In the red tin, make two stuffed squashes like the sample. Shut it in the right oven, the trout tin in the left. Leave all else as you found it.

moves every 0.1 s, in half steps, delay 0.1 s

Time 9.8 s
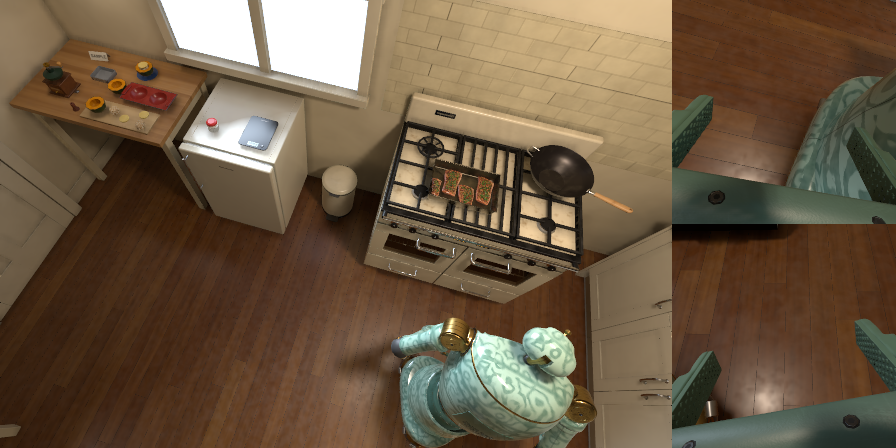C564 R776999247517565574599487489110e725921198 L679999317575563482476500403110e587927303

R500514500e500516504 L500512500e495516510
R500506500 L500506502e499506508
L502502500
hold
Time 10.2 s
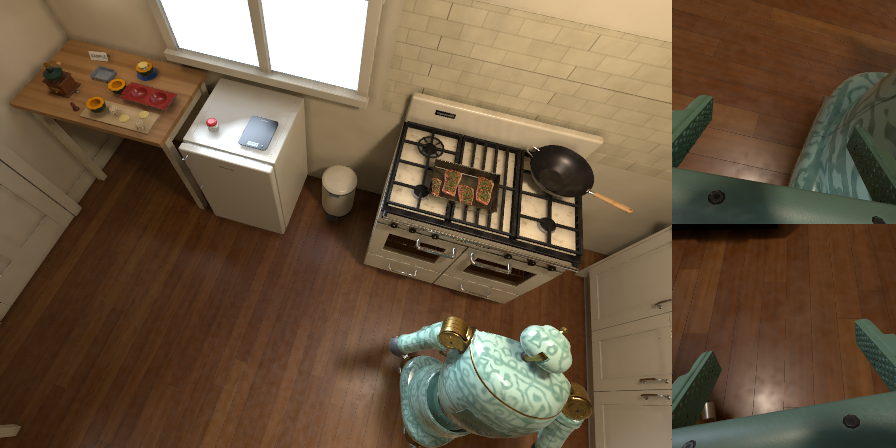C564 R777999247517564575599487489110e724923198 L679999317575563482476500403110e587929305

hold
hold
L487482529510512499500
L474466560522522498500
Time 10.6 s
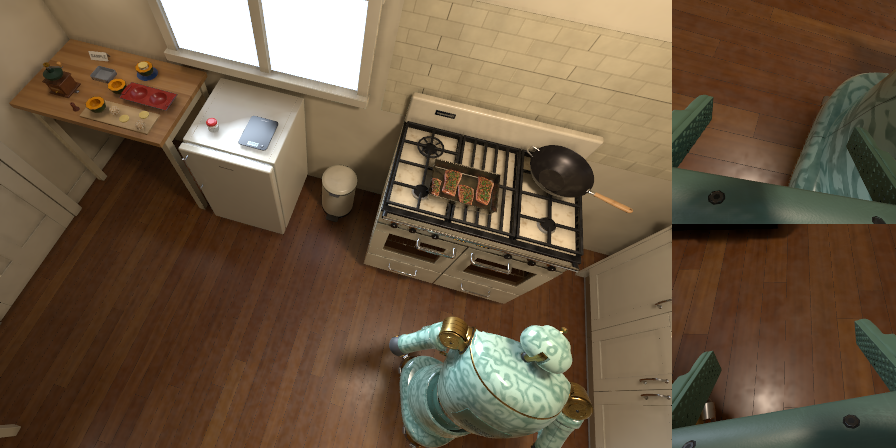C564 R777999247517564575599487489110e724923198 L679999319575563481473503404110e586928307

R500500500 L469460571526526496500
L469458571526528496500
L469458569524528498500
L469460567524526498500
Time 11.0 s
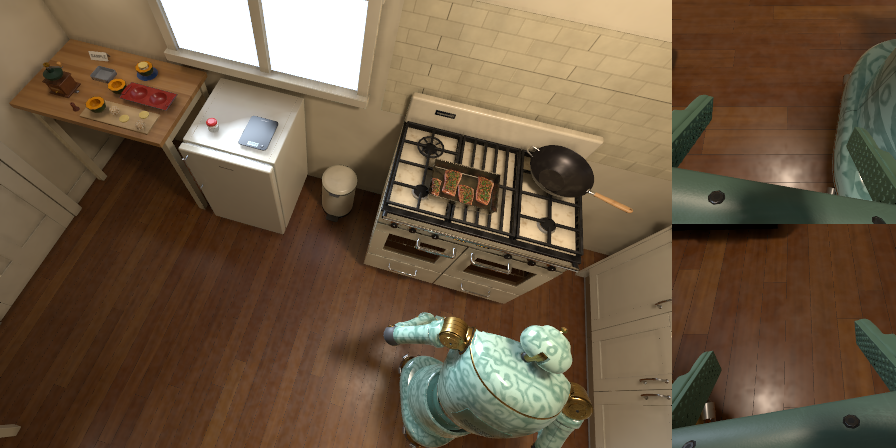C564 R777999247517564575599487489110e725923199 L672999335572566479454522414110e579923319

L472458564524526496500
L475456556524528498500
L477454550524528498500
L478452546522528498500
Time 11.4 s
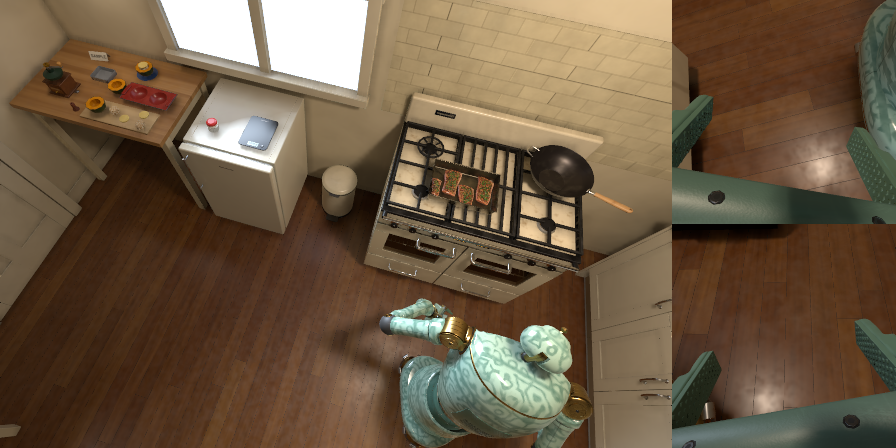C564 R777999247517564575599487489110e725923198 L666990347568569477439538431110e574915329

L478452542522528500500
L480452542522528500500
L480452540522528500500
L478452536522530500500
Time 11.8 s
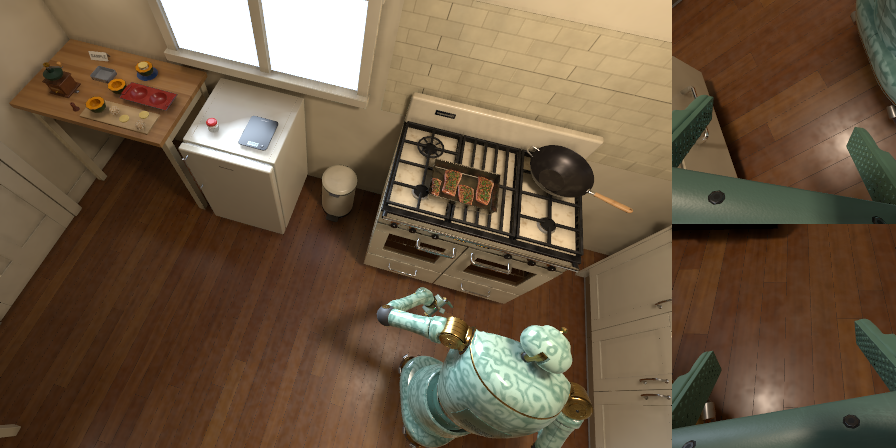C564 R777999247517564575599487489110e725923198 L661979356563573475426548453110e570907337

L479454532522530500500
L481456530522530502500
L482458524522530502500e492470519
L480458520520530502500
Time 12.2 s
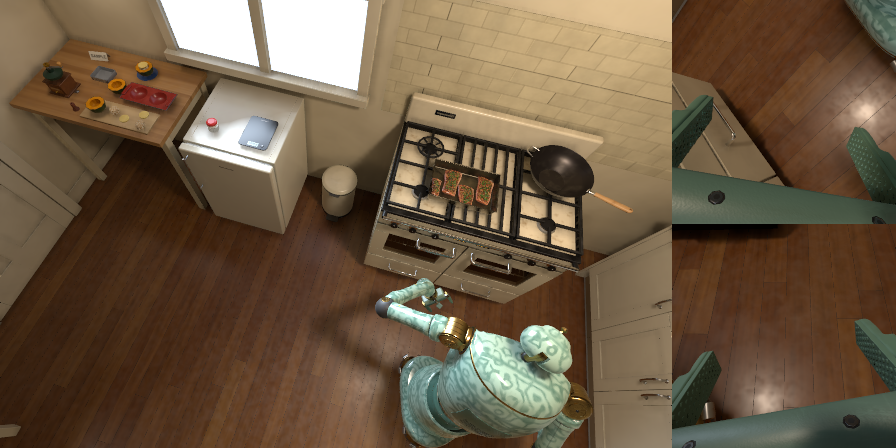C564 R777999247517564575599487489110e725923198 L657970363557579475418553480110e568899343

L482458518520530502500
L482458520522530504500
L482460518520530504500
L480462516520530504500
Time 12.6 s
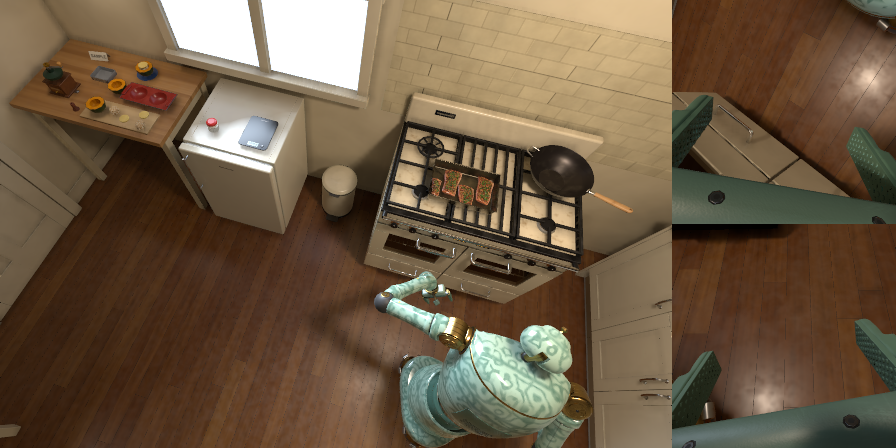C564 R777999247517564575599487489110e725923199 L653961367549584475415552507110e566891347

L480466516520530504500
L483468514520530504500
L483468512518530506500
L481470510518532506500
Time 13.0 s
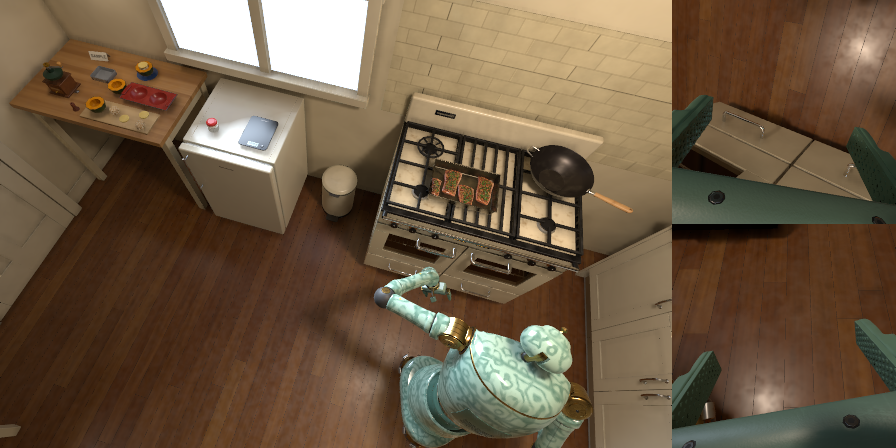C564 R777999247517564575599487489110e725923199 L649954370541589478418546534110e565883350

L481470510520532506500
L483472510520530506500
L483474510518530506500
L483476510518532506500
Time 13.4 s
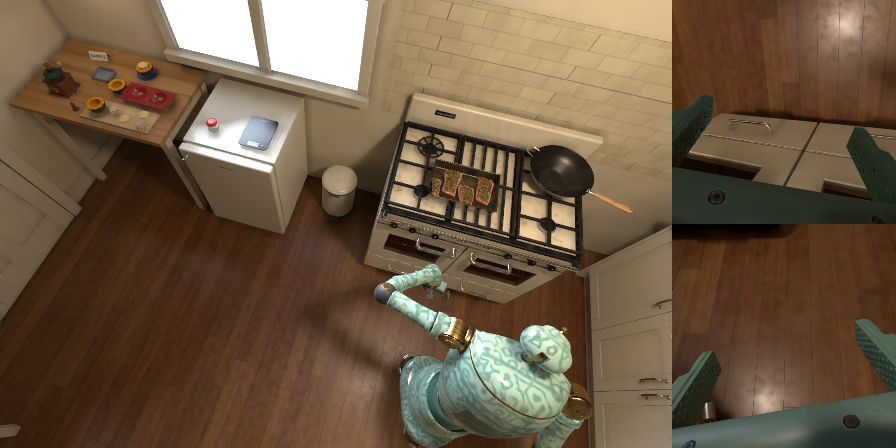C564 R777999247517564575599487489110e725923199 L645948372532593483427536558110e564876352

L483478510517532508500
L483480508517532508500
L483482508518532506500
L485484511518532506500
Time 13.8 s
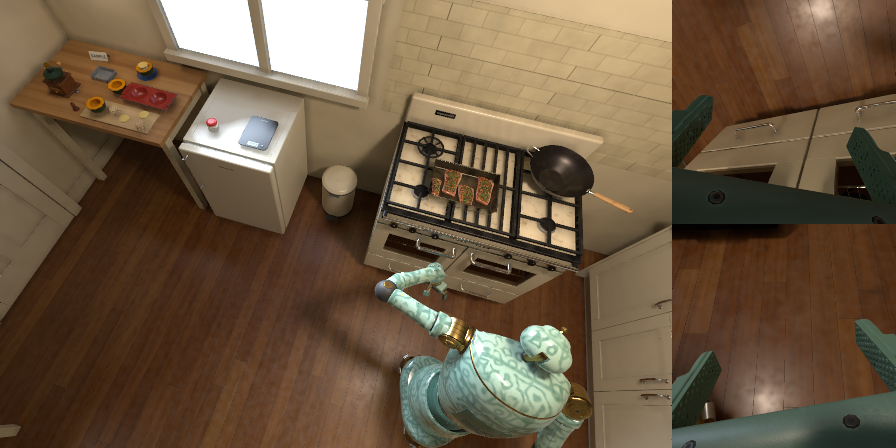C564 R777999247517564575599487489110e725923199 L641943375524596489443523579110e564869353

L485484511517532508500
L485484511515530507500
L487486513515530507500
L489490511515530507500
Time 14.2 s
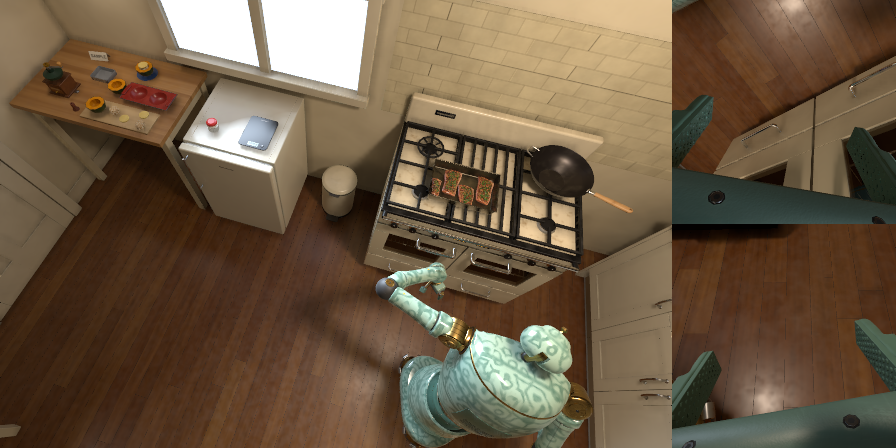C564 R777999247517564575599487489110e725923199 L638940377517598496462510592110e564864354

L491494507510520505500
hold
hold
hold
L496496504508512503500
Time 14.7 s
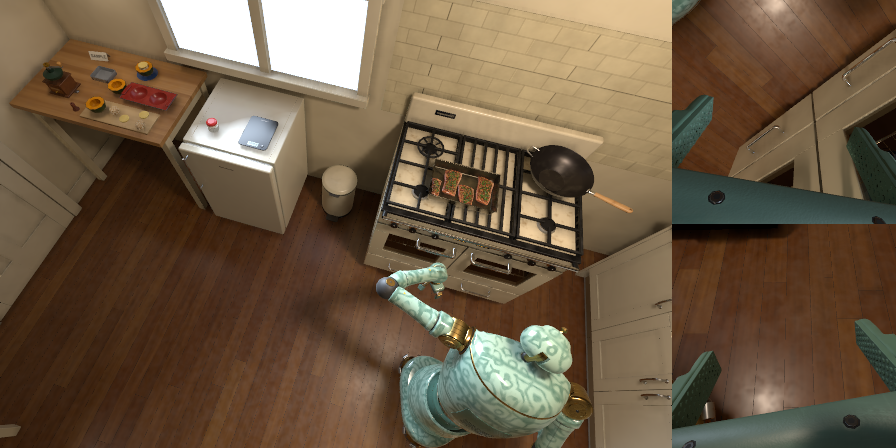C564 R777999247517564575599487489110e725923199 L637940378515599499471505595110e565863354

L493492511514526505500
L491492513515532507500
L491494513515534507500
L493494513515534507500
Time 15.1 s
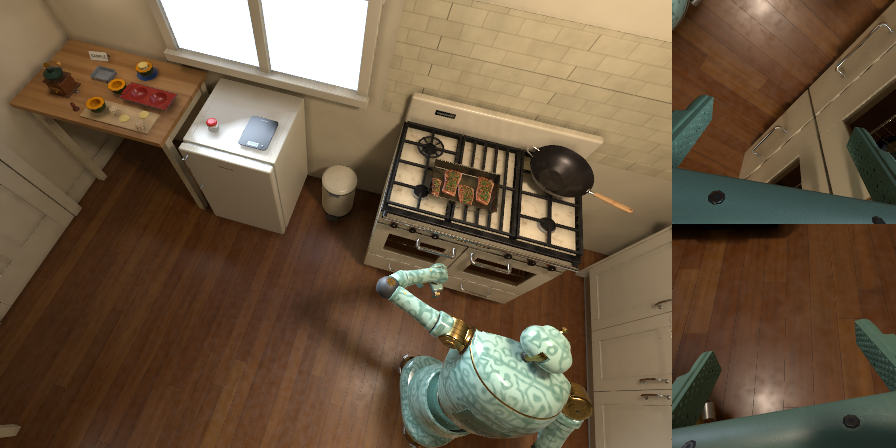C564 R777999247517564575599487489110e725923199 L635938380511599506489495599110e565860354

L493496515515532509500
L494498516517532510500
L496498516517532508500
L496498516515532507500
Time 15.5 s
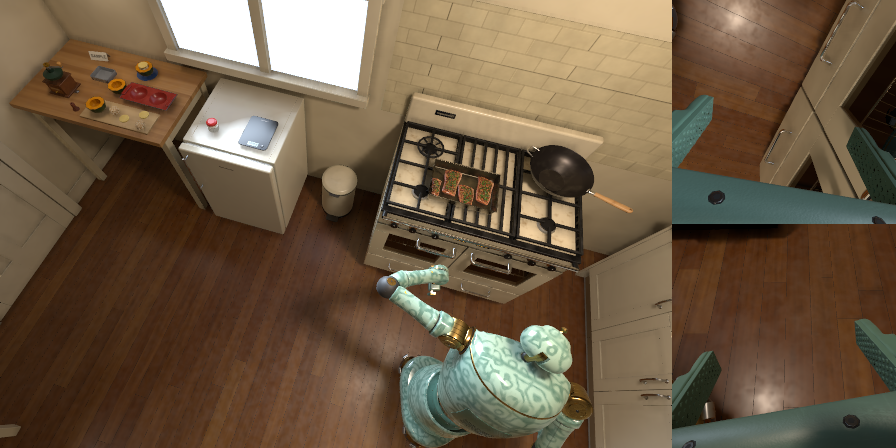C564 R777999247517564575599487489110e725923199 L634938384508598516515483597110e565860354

L496500516515532507500
L498502516515532507500
L500502516515532509500
L503502514515532509500
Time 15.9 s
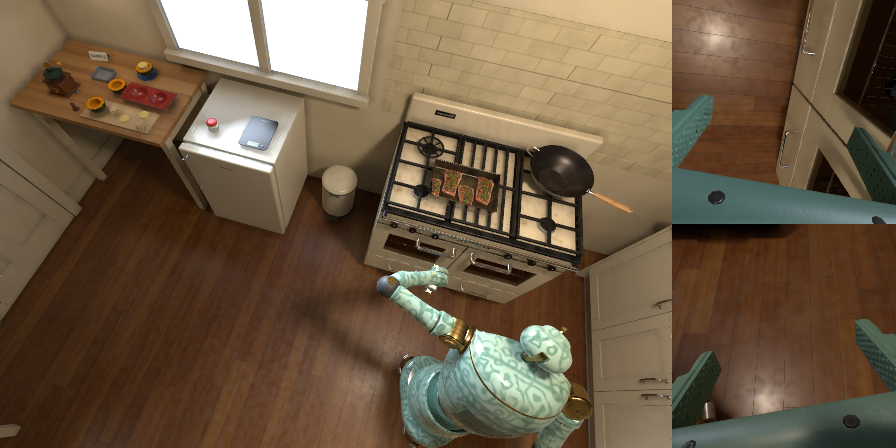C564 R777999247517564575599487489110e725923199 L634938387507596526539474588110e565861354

L505502515515532507500
L505504515515532507500
L507506515515532509500
L507508513515532509500
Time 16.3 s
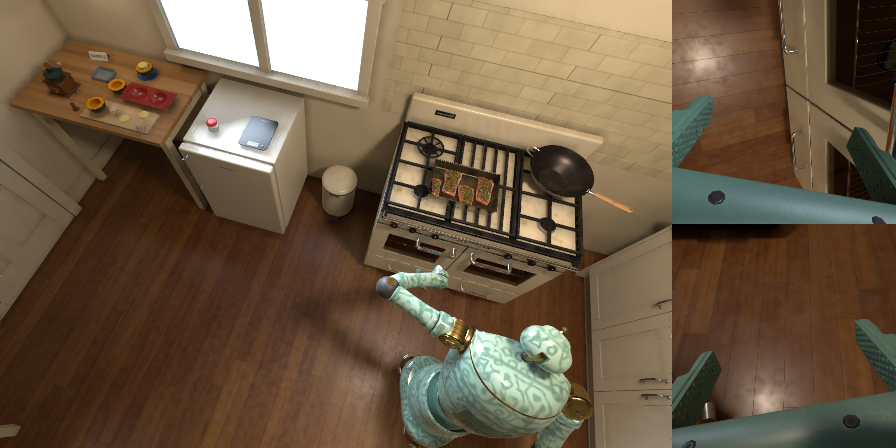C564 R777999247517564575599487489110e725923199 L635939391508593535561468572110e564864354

L507506513515532509500
L509506513515532509500
L511508511517532510500
L513508511517532510500
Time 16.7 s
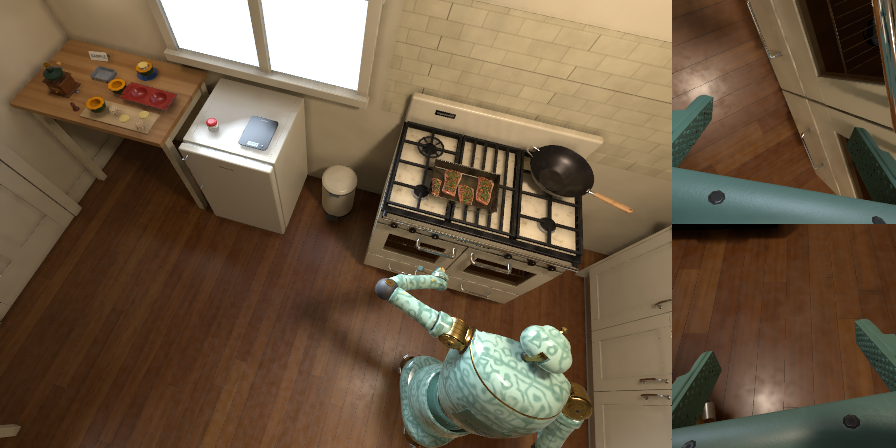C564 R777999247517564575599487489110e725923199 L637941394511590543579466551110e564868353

L513506509517532510500
L513508507517530510500
L516510506517530510500
L516510506517530510500
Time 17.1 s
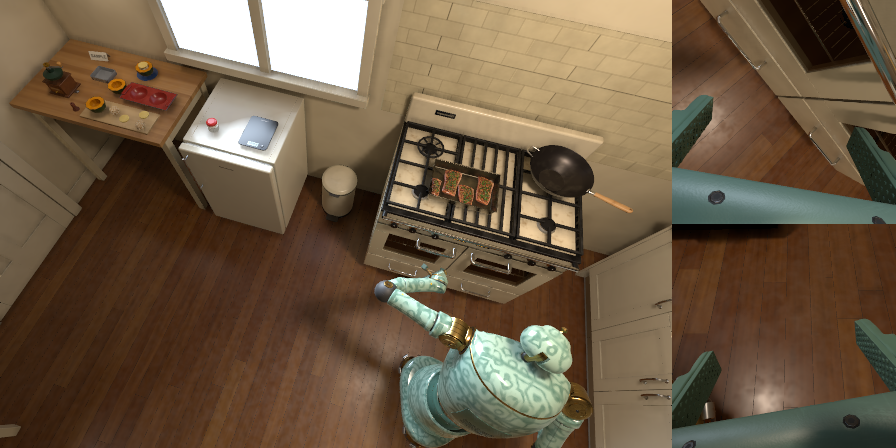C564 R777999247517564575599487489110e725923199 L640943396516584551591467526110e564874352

L516508506517530510500
L518508504517530512500
L520508502517530512500
L520508500519530510500
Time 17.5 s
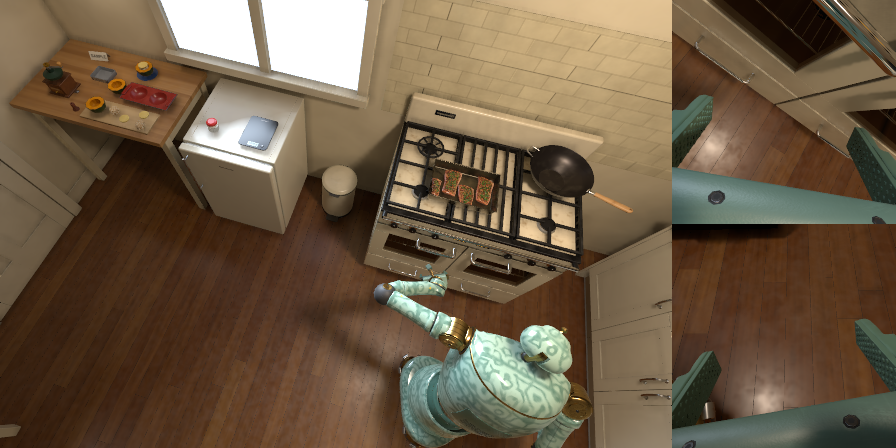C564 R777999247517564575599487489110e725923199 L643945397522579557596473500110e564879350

L520508500519530510500
L520508496519530512500
L520508496519528512500
L523508494519528512500
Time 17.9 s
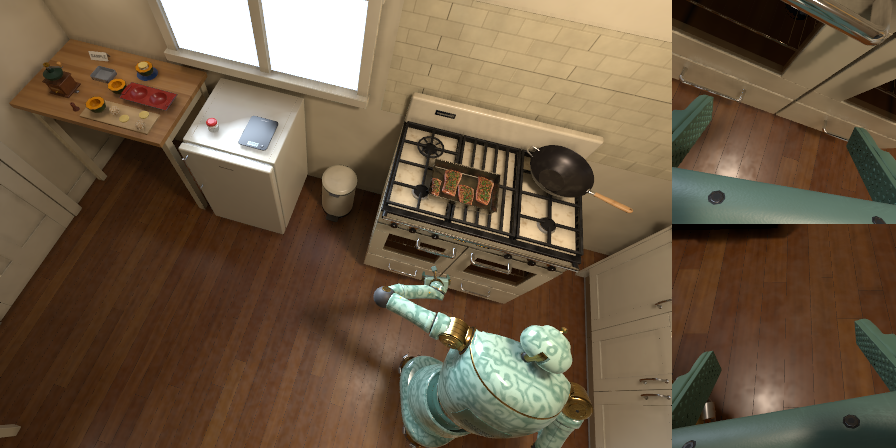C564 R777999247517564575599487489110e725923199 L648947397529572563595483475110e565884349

L523508494519528512500
L523508494519528512500
L521506494519528512500
L513502495511518507500
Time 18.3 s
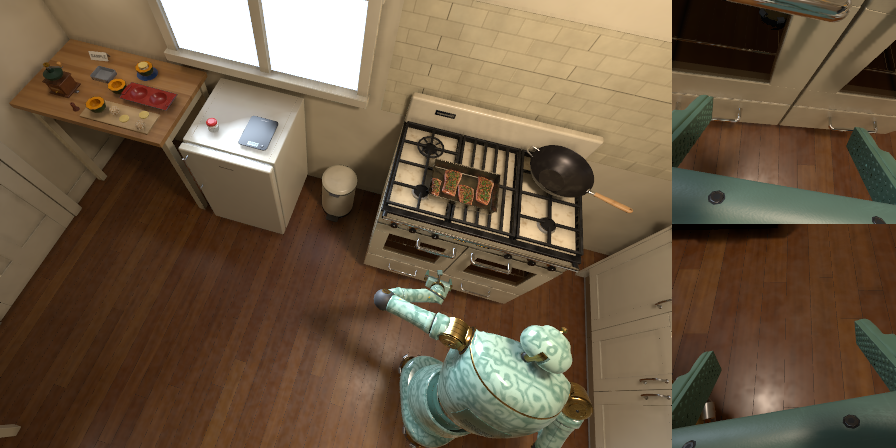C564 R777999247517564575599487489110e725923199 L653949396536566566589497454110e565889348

hold
hold
L500500500
hold
R495500514500494498500
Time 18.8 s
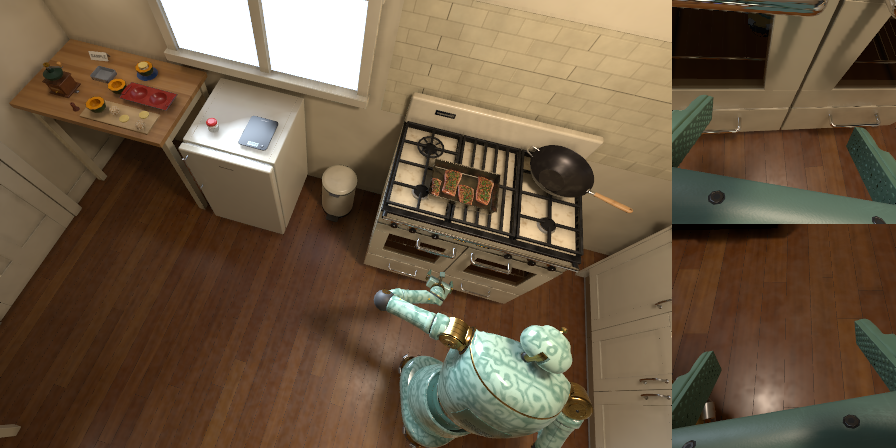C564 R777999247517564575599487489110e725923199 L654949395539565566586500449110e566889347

R480502546503480492500
R457504592507460487500
R433500636512440479500e508532543
R411490670517420467500e508540559
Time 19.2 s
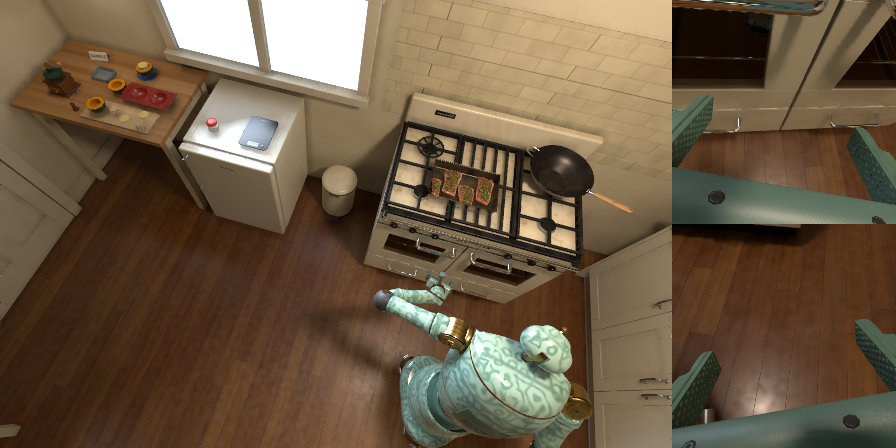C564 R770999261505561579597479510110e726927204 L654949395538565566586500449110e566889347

R391478695522402454500e513544574
R378464705532390441500e520546586
R372448705539378427500e525544599
R373434695546370414500e530538611
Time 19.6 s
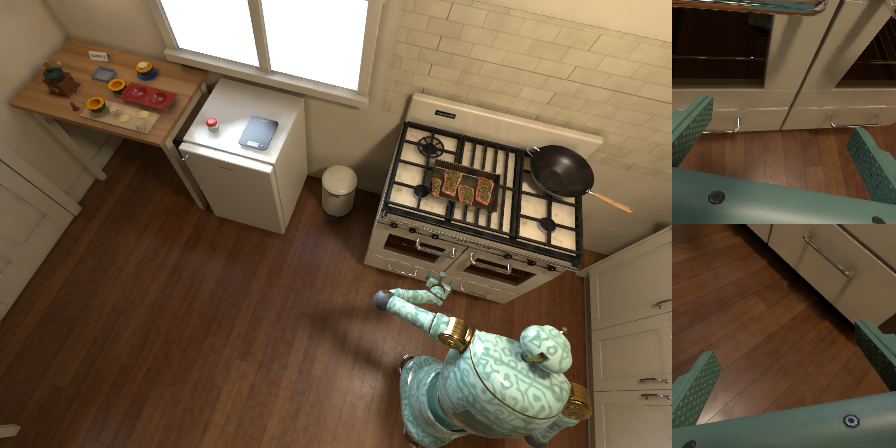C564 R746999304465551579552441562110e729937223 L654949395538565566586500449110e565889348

R387424678554368401500e531528619
R410416662561368391500e532518626
R439408651564370382500e534506630
R471402640560380377500e532494626
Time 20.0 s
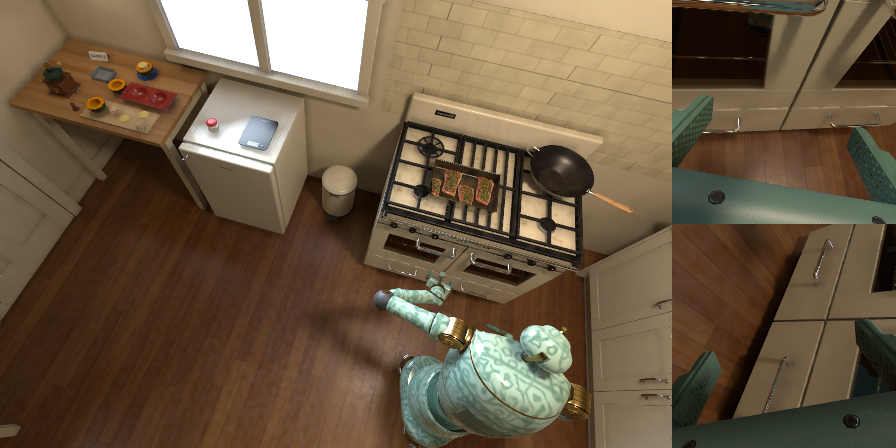C564 R724995342443564552439425525110e736941249 L654949395538565566586500449110e566889348

R495386634558392375500e531484621
R512372624554406377500e526476611
R521360613549422382500e523470599
R523354597542438392500e520466586
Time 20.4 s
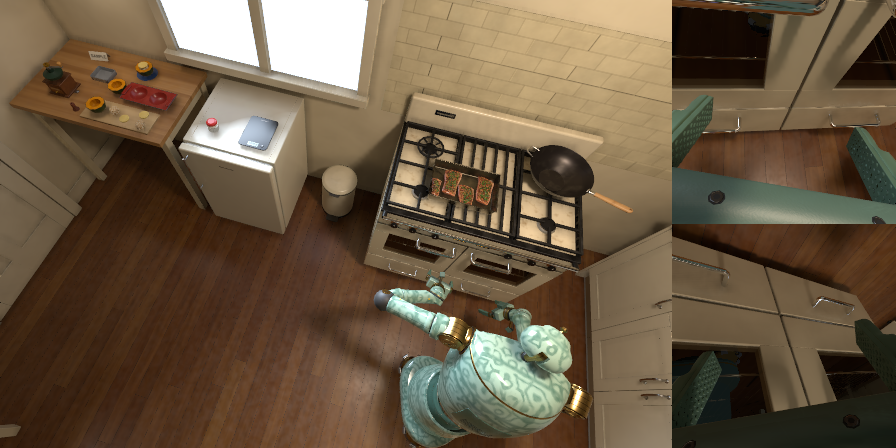C564 R723969370478584550418512444110e742936274 L654949395538565566586500449110e566889348

R519354578535454403500e515466574
R513368557530468418500e510470559
R506394539524478438500e508476543
R502424522516486457500e507482527
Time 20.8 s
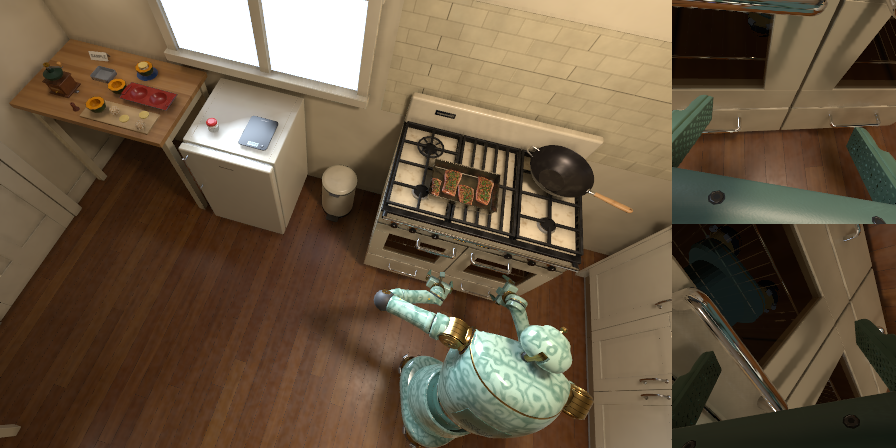C564 R727939385514571569468569435110e745930288 L654949395539565566586500449110e566889348

R499458510510492477500e503490514
R500486502e502498504
hold
hold
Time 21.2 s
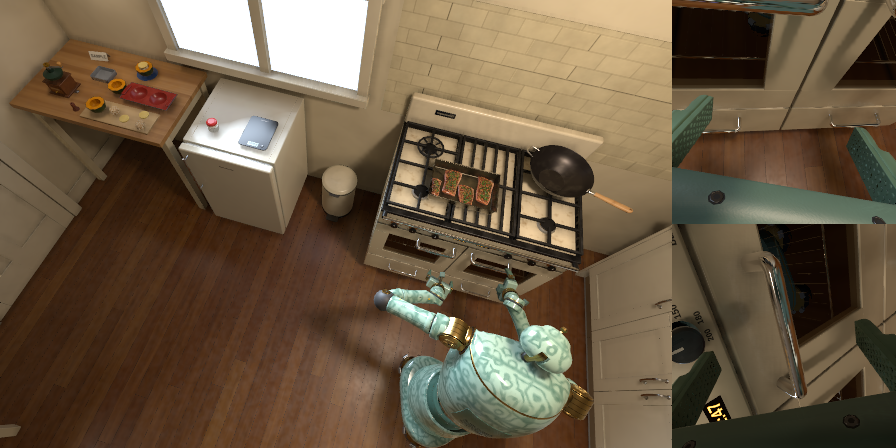C564 R727931388521564574483577438110e745928289 L654949395539565566586500449110e565889348

hold
hold
R507522529500502500460
R512546559500502500460
R515554570500502500460
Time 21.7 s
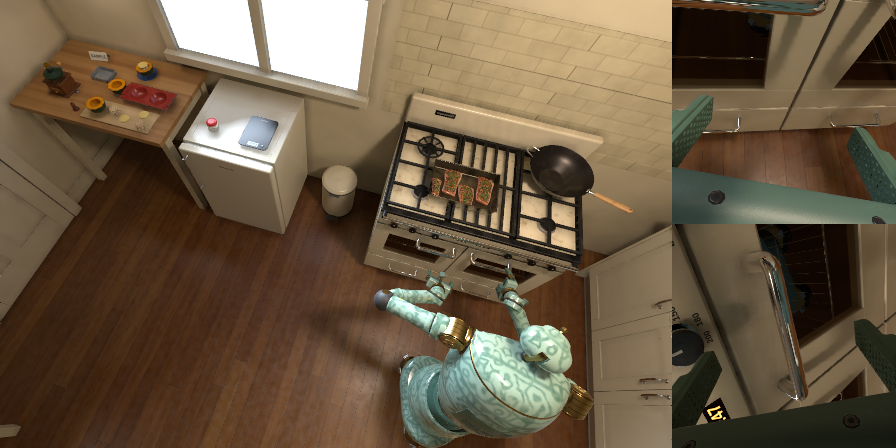C564 R728935392522564574482577438080e746926293 L654949395538565566586500449110e565889348

R516554566500500500474
R517546556
R514538544500500500494
R511532537
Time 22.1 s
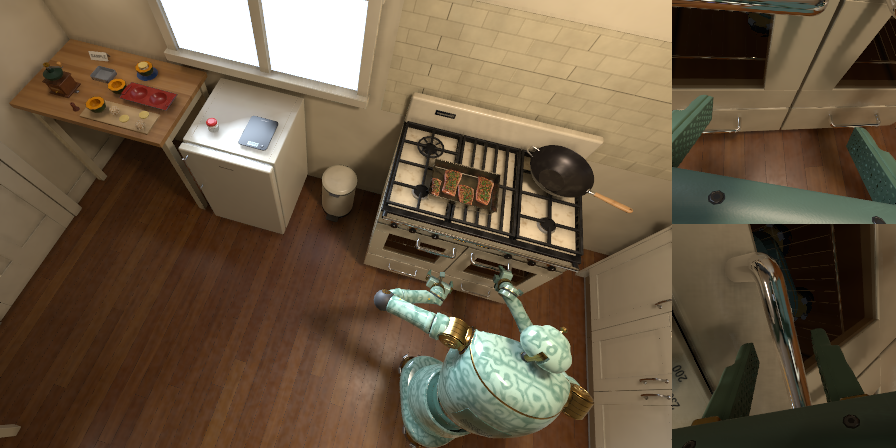C564 R732946406522565573482576438038e747920300 L654949395538565566586500449110e565889348

R509526531
R506516517
hold
hold
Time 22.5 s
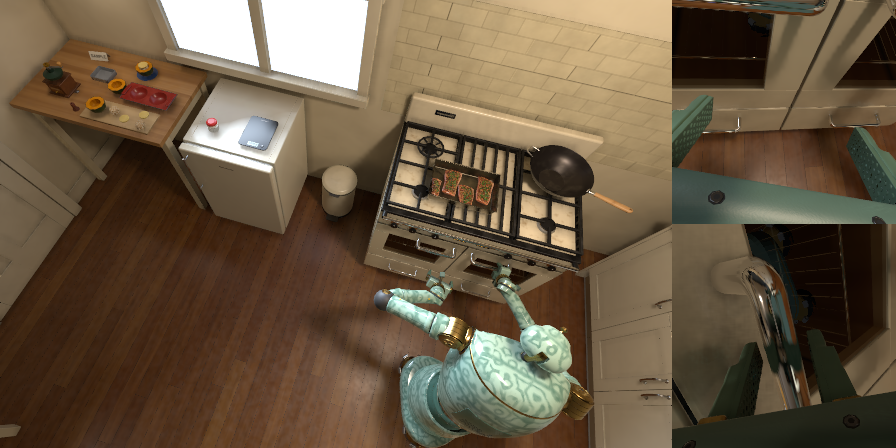C564 R733951411522565573482576438038e746918303 L654949395538565566586500449110e566889348

R500498500500500500479
hold
hold
hold
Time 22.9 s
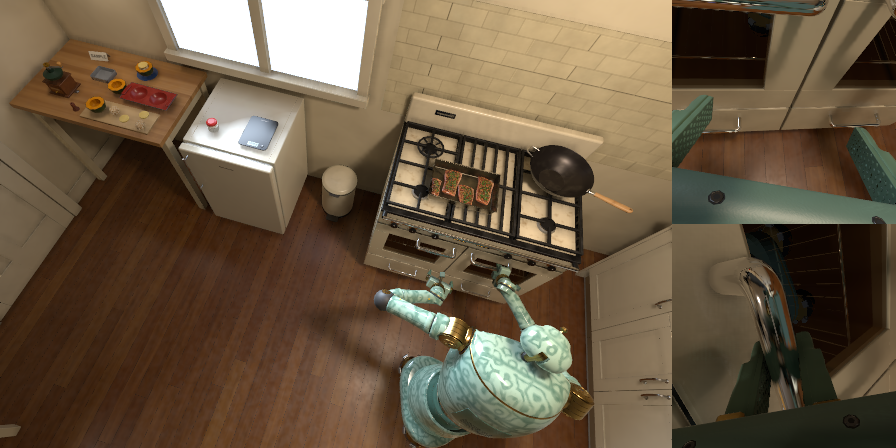C564 R733951411522565573482576438022e746918303 L654949395539565566586500449110e565889348

hold
R500498500502500500494
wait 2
R497498490502496500500
R494498477502490502500
R493498463500486500500
R493498449500484498500
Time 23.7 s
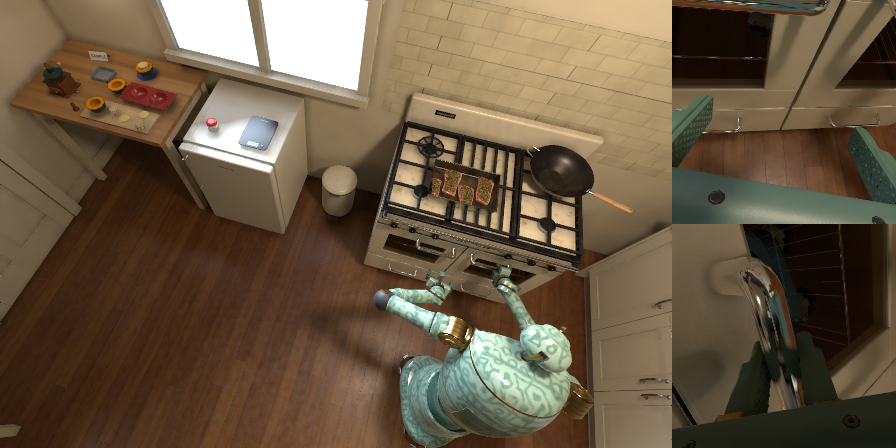C564 R733951410519564574483577438022e749920300 L654949396538565566586500449110e565889348

R494498439500480498500
R498498440498480500510
R503498428496478500504e556516443
R507502410492478499500e563512434
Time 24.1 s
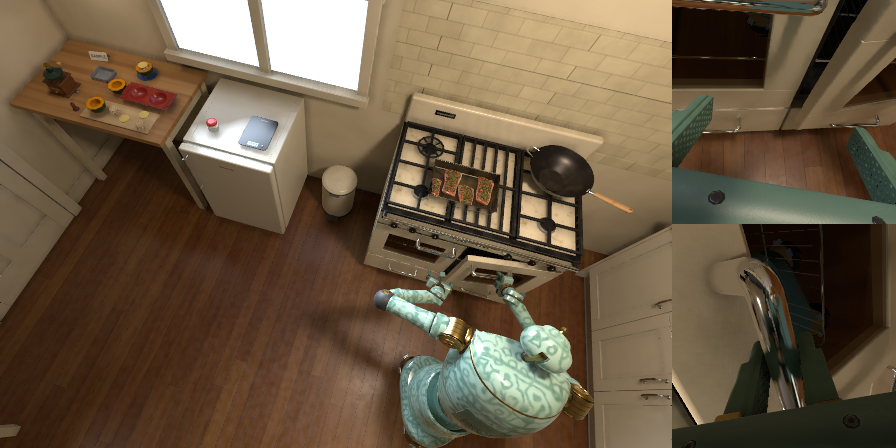C564 R732950397508565576493576436032e759925288 L654949395539565566586500449110e565889348

R515502401490478501500
R522506398490478501500
R530506400490478499500
R538506401488478499500
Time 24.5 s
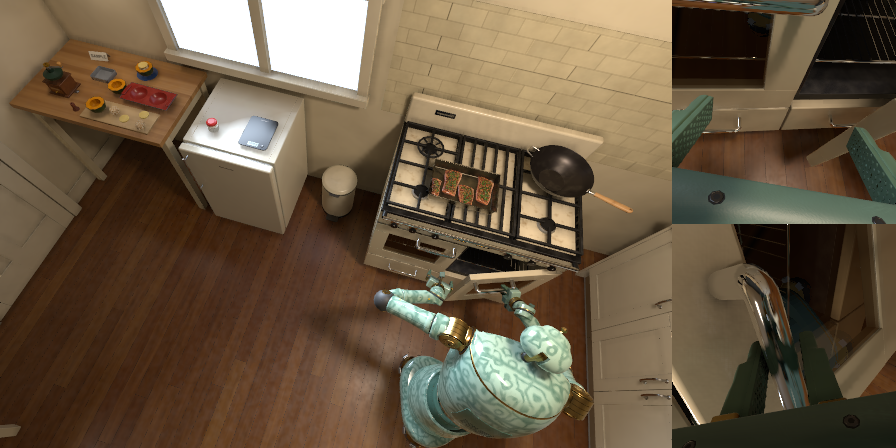C564 R735950376495569572505572431026e774925271 L654949395539565566586500449110e566889347

R545504404488478499500
R551504408490478499504
R557504413490478499500
R562504416488478497500
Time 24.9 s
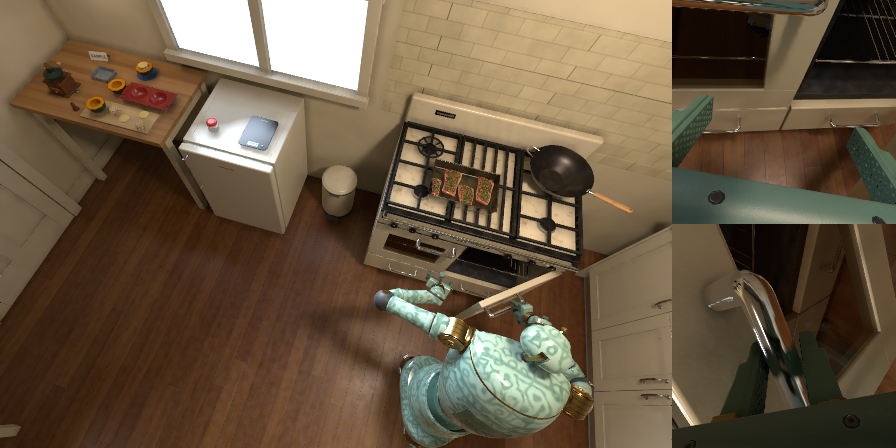C564 R745951356485574565517567428030e789917254 L654949395539565566586500449110e566889347

R568502422488478497500
R573502425490478497503
R579502431490480497500
R582500438490480497500
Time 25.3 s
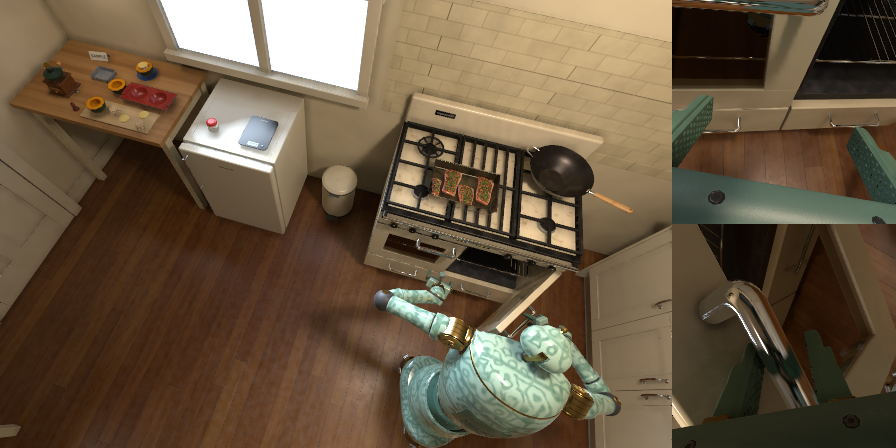C564 R759952339477579557530561427034e801901240 L654949395539565566586500449110e566889347

R588500444490478495500
R593500449490478495504
R597502457490480495500
R596500463493480493500
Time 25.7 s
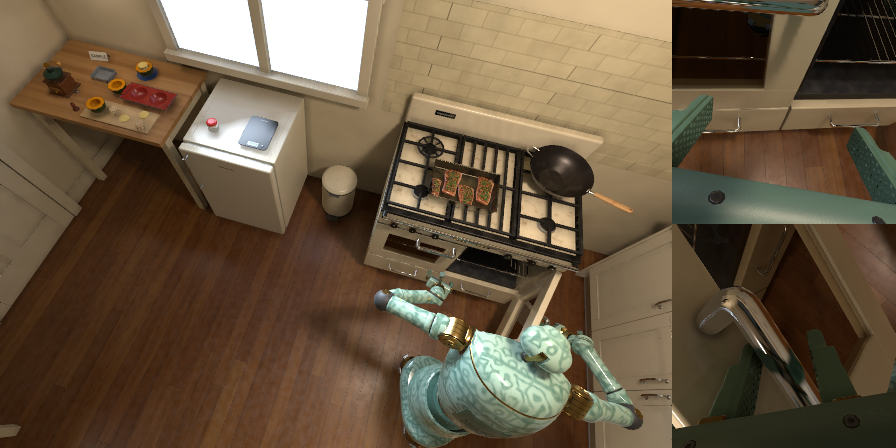C564 R778952328471583547544555429038e805889232 L654949395539565566586500449110e565889347

R599500471494480495500
R598500479496480498504
R596500487498480498500
R591500493500480498500
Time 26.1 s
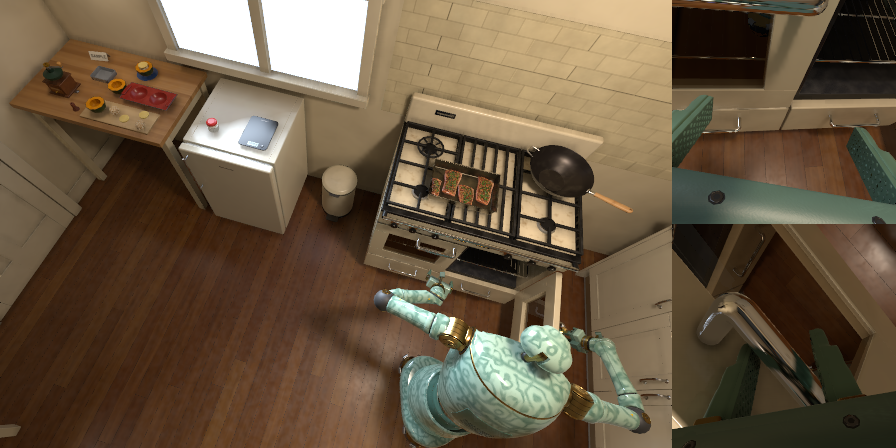C564 R799952322466586539556552435042e806887232 L654949395539565566586500449110e566889347

R579500497500484500500
R564500502500488500500
R546500502500490498500
R530500503500492498503
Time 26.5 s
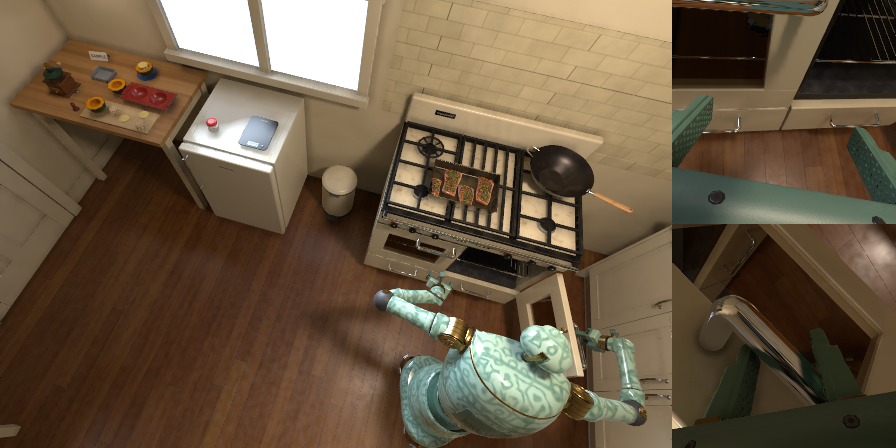C564 R816952322461585535563552442042e806890239 L654949395538565566586500449110e566889347

R516500502
R506496499500498500500
R509482493
R515464487500500498504
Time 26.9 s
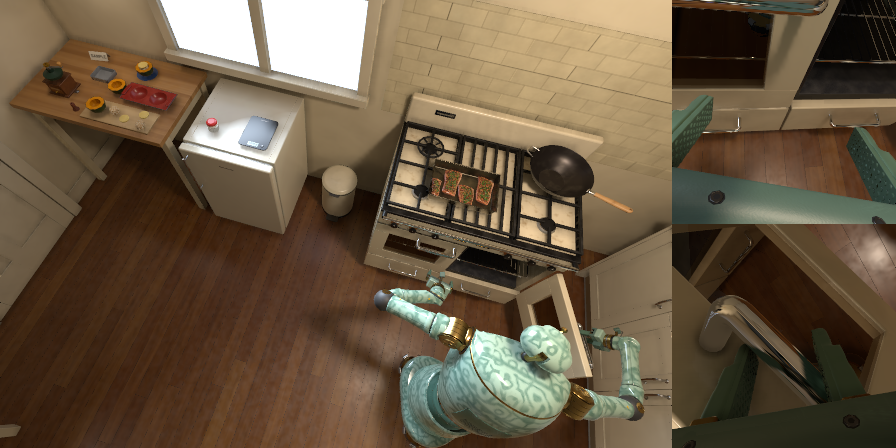C564 R819951322460585534565552445045e806890241 L654949395538565566586500449110e566889347

R520456484
R520456482500500500503
R518456482
R516460483
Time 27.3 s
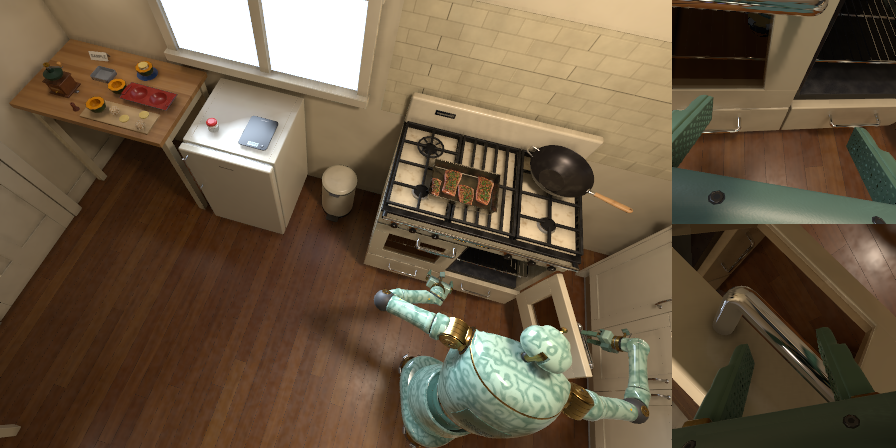C564 R823942319461586534566552445052e807885238 L654949395539565566586500449110e566889347

R511476491
hold
R500498500
hold
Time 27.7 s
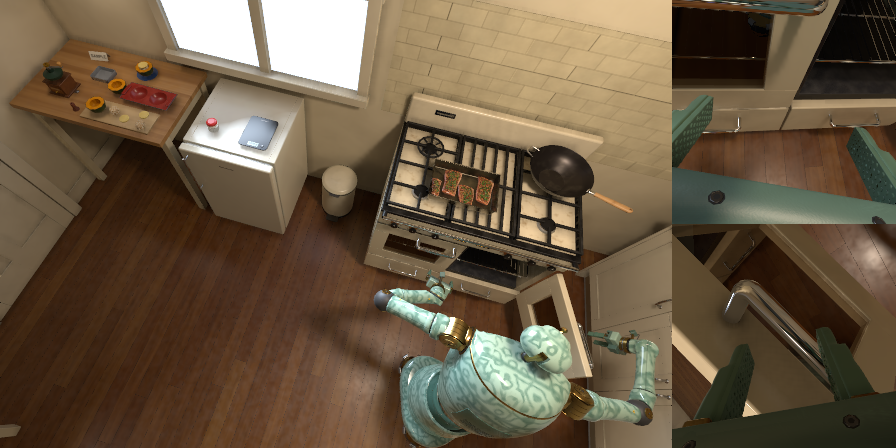C564 R825938317461586534566551445052e808884238 L654949395538565566586500449110e566889347

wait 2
R500496498 L498496500
R498484498e496494500 L498484500502500498500e498490496
R498468500e492488501 L500470498e499480492
R498456500e487480505 L500458498e499468492
